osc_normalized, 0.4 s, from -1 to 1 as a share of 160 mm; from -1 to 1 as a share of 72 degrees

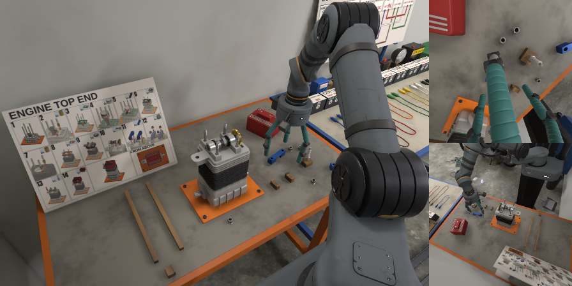R 521 -324 58, -1 1 -100, -29 -96 -1, 108. Base. Camera 36 242 684, 65 -39 -65, -50 -87 2

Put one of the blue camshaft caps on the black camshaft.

[0.002, -0.047, -0.076, -0.004, 0.004, 0.005, -0.69, 0.000, 0.000, 0.000]
